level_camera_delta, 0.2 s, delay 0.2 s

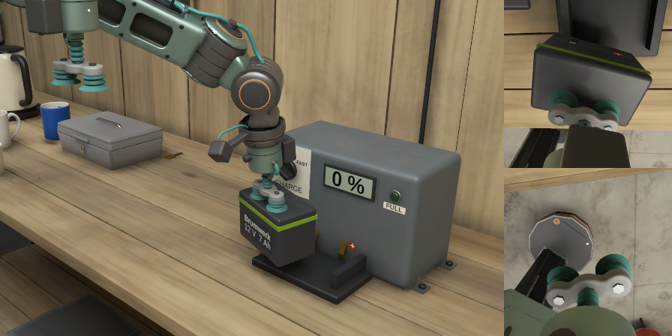R -190 141 628, 0 100 0, 82 0 -58, 40. L 30 364 821, 11 99 12, 51 5 -86, 0. Camera 510, 0 35 94, 100 -1 0

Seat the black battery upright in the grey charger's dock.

R497499499500500500500 L528490484498467491500
